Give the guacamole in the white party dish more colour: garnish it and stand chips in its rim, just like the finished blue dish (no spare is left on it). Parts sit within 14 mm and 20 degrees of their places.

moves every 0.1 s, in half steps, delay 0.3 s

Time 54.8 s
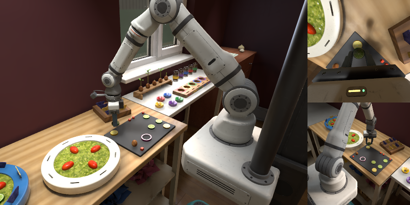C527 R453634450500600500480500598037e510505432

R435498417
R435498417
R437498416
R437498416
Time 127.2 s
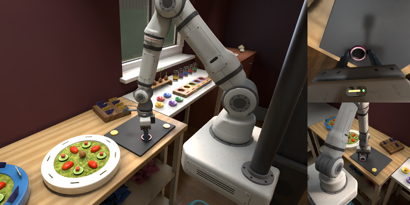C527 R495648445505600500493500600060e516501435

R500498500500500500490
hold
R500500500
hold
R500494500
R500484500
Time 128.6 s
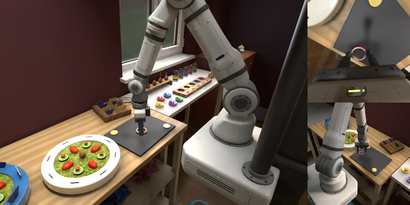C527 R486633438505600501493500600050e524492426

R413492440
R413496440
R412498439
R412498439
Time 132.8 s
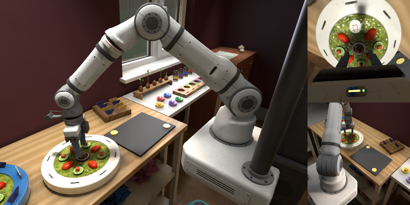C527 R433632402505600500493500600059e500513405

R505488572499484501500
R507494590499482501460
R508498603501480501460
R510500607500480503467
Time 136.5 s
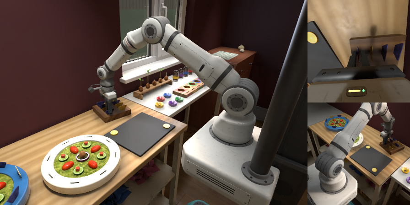C527 R441640492500600500436500577014e504525454

R500500500500500500492
hold
hold
hold
hold
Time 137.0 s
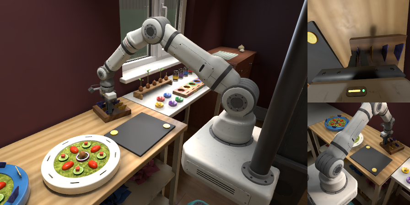C527 R441640492500600500436500577002e504525454

hold
R500488500
R500472500
R500450500
R501438496
R500434472500504500500
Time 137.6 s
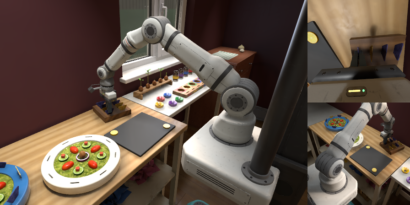C527 R441638492500600500436500577002e505524454

R498440442500508500500
R496460415500512500500
R497480400500514500500
R497494394499514499500
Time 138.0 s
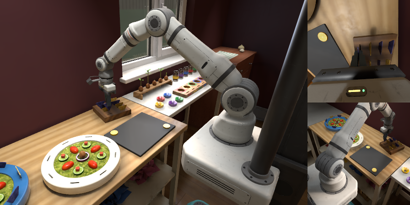C527 R441625486500600500439500579002e509515449

R497496391500514500500
R497498391500514500500
R497498391500514500500
R496498393499514499500
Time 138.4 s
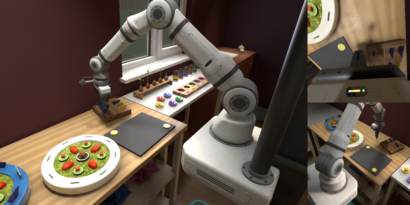C527 R440623464500600500447500585002e509508437

R496500393499514499500
R496500393500514500500
R497500391500514500500
R497498391500514500500
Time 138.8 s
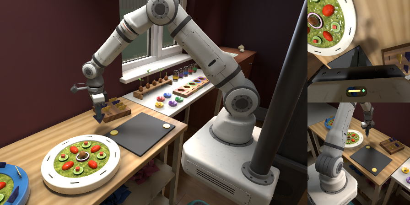C527 R439622442500600500456500590002e509505426

R497500394499514499500
R496500393499512499500
R496500393500514500500
R497500391500514500500
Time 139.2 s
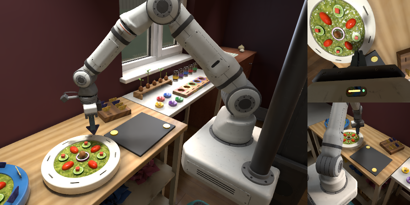C527 R438622422500600501464499593002e509503417

R496500393499514501500
R496504393499514501500
R497506394500514500500
R497510402500512500500
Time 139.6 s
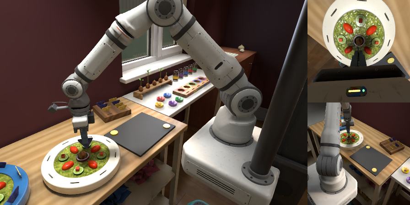C527 R438622399500600501474499596002e508504406

R497516414499510499500
R498522434499508499500
R498524453500508500500
R498522476
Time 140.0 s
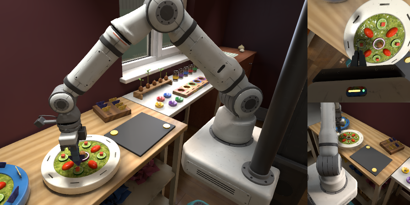C527 R437625376500600501484499599002e507508392

R500516489499502501500
hold
hold
hold
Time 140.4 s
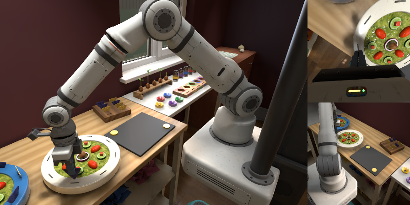C527 R436629369500600500487500599002e505511388

R500506500
R500512500
R500516500
R500512500
R500508500
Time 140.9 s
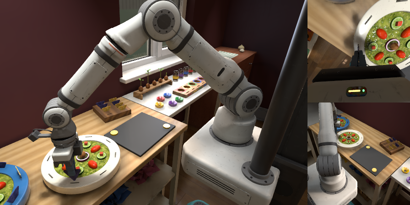C527 R437630369500600500487500599002e504512388

hold
hold
hold
R500504500
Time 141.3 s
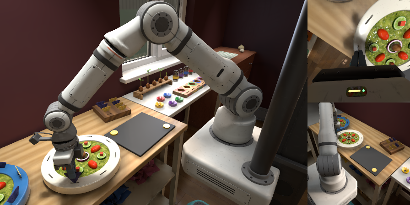C527 R436633369500600500487500599002e503513388

R500510500
R500516500
R500520500
R501516499
R500512500
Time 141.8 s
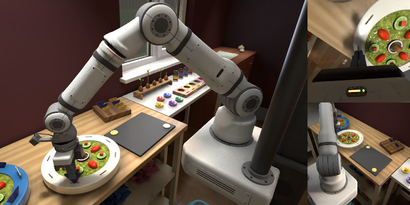C527 R436634369500600500487500599002e503513388

hold
R501502501
hold
hold
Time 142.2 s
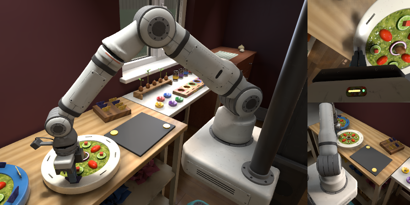C527 R436637369500600500487500599002e502515387

R500498500500500500512
hold
hold
R500500500
R500498500
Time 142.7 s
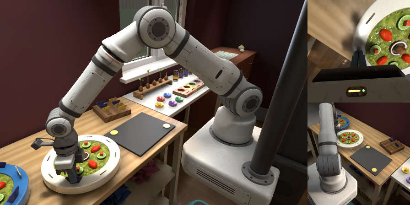C527 R437637369500600500487500599002e502515388

R500482500
R500466500
R500472500
hold
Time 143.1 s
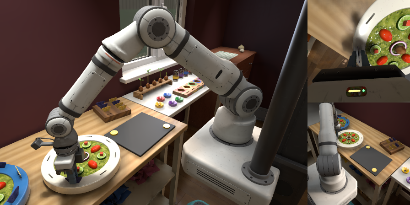C527 R436637369500600500487500599014e502514388

hold
hold
R502490516500498500486
R500484534500496500500
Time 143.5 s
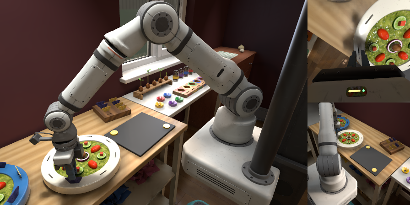C527 R436633369500600500487500599014e503513388

R499482558500492500500
R498488576500490500500
R498494596500488500500
R499496608500488500500
